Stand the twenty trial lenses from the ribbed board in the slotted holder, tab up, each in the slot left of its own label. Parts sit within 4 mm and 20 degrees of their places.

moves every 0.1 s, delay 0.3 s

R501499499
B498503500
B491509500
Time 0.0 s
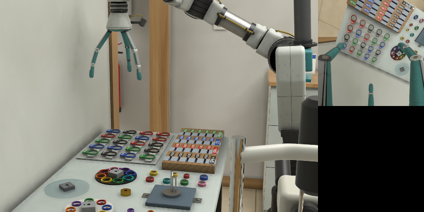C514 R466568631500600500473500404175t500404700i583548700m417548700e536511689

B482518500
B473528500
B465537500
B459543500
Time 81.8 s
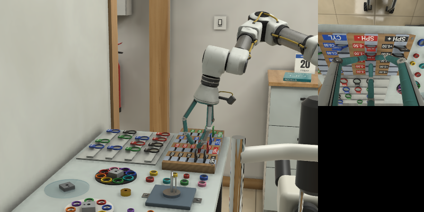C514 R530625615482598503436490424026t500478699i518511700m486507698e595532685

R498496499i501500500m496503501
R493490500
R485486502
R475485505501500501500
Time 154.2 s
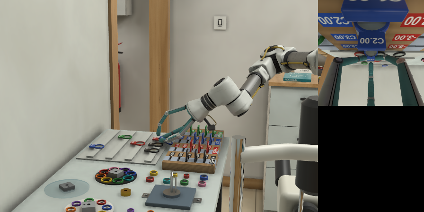C514 R501629645424562516452461421020t500480699i516509699m491505698e616566700

R508485497497500483500
R508484497496500479500
R508485496495500477500
R509486496495500476500
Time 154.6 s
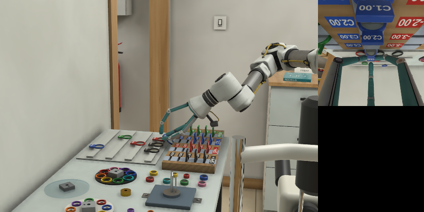C514 R504626645429568515449463422020t500480699i516509699m491505698e615560700

R510487496495500476500
R511488496495500477500
R512489495495500477500
R514490495495500477500
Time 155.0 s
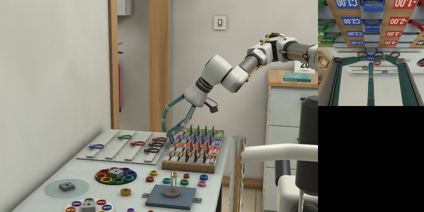C514 R508623644448584511441473424019t500480699i516509699m491505698e611550698

R516490494495500478500e485480489
R521491493496500484500
R524491493498500492500
R523493494500500498500
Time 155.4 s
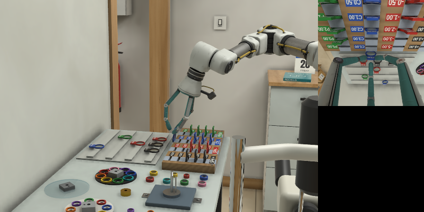C514 R513621643470595506436485425019t500480699i516509699m491505698e605543694

R518494496
R511496497
hold
hold
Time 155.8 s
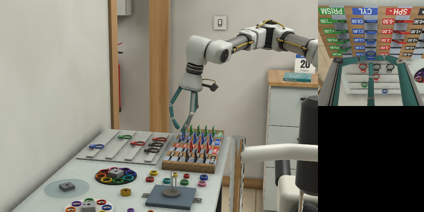C514 R520618641480598504434490425019t500480699i516509699m491505698e607541695

hold
hold
R501499498500499501500
R500501497500498501500
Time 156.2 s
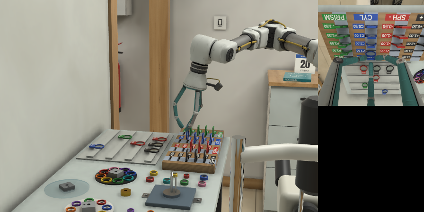C514 R522618641480598504434490425019t500480699i516509699m491505698e608541695

R500502497500497500500
R500504498
R500504499
R501505499
R501506499
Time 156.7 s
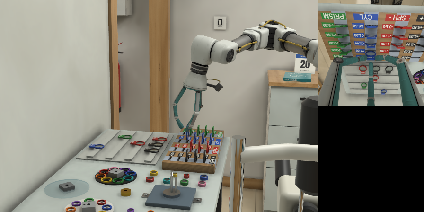C514 R522619640479598504436489424019t500480699i516509699m491505698e608541695

R501506499
R501507499
R501506499
R501507498
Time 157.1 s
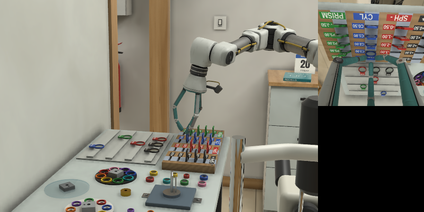C514 R522621640480598504437490423019t500480699i516509699m491505698e608542695

R501506498
hold
R501502499
hold
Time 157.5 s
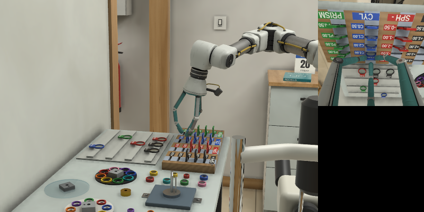C514 R522624640480598504437490423019t500480699i516509699m491505698e607544695

hold
R500499499
hold
Rt500503499i498497499
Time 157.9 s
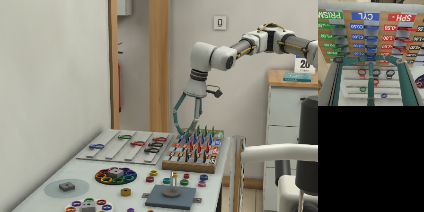C514 R522624640479598504437490423019t500480699i515509699m491505698e607544695

Rt500501500i500499500
Rt500499500i501500500m499501500
Rt500498500i501500500m498501500
Rt500497500i502501500m497501500
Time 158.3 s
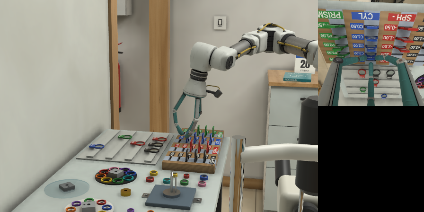C514 R522624640479598504437490423020t500480699i516510700m491505698e607544695

Rt500497500i502501500m497502500
Rt500497500i503501500m496502500
Rt500499500i502501500m493504501
Rt500501500m494504501
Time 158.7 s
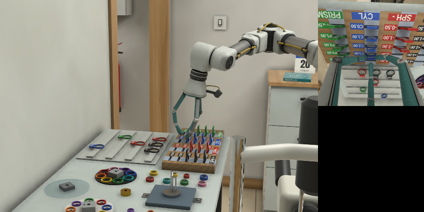C514 R522624640480598504437490423026t500477699i518511700m488507698e607544695

hold
R498496499m498501501
R492490500
R485486503501500502500
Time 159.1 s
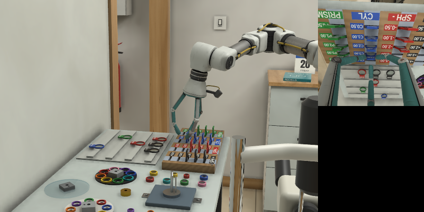C514 R522624640480598504437490423033t500477699i520512700m481511699e607544695

R478487508501500503500
R470493514502501507500e496500498
R462502522502502511500e498507500
R456510528503503514500e499511501
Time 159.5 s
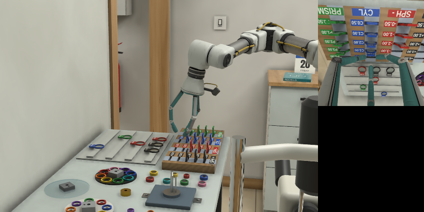C514 R518621641478598504437489423033t500477699i520512700m480511700e606543694

R455513530503503515500
R460513528503502514500
R469510521503502511500
R479506514502501508500
